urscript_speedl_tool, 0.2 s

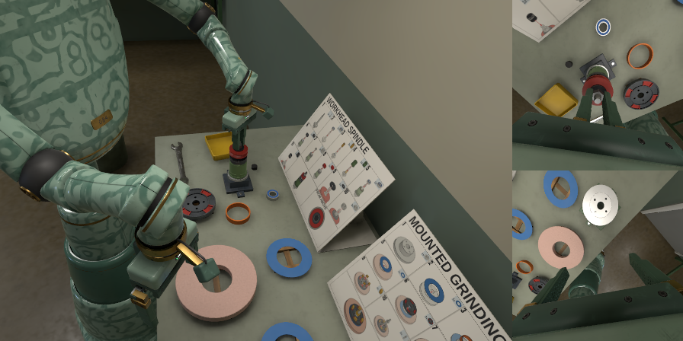R -109 532 296, 0 100 0, -39 0 -92, 110. L -17 640 838, -1 100 1, -53 0 -85, 18. Base. Camera 811, 4 67 75, 100 -6 0

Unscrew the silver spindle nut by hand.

speedl(in_tool([0.000, 0.000, 0.000, 0.00, 0.00, 0.00]), a=5) # right
rq_move(0) # right
speedl(in_tool([0.000, 0.001, -0.006, -0.01, 0.00, -2.16]), a=5) # left
rq_move(255) # left
set_base([0.000, 0.000, 0.00])
